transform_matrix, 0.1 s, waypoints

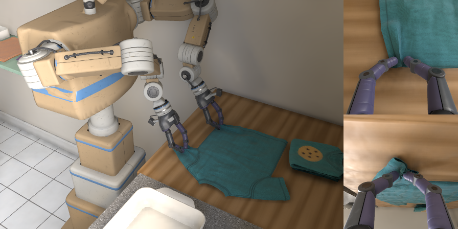R 390 -62 916, 50 -6 -86, 11 99 0, 7, tips 0 -11 146, 0 12 147. L 464 124 916, 57 -6 -82, -11 -99 0, 10, tips 0 13 146, 0 -13 146. Base. Camera 738 -915 1720, -34 74 -58, 91 42 0
right matrix: -0.857 0.113 0.503 0.390 0.095 0.994 -0.061 -0.062 -0.507 -0.004 -0.862 0.916; gripper: 0.007; thumb: 0.000 -0.011 0.146; index: 0.000 0.012 0.147
left matrix: 0.814 -0.112 0.570 0.464 -0.091 -0.994 -0.064 0.124 0.574 0.000 -0.819 0.916; gripper: 0.010; thumb: 0.000 0.013 0.146; index: 0.000 -0.013 0.146
base: 0.000 0.000 0.000

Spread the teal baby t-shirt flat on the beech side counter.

right matrix: -0.859 0.113 0.500 0.390 0.096 0.994 -0.060 -0.062 -0.503 -0.003 -0.864 0.914; gripper: 0.000; thumb: 0.000 -0.005 0.146; index: 0.000 0.006 0.147
left matrix: 0.816 -0.112 0.568 0.463 -0.092 -0.994 -0.064 0.121 0.571 0.000 -0.821 0.914; gripper: 0.000; thumb: 0.000 0.007 0.146; index: 0.000 -0.008 0.146
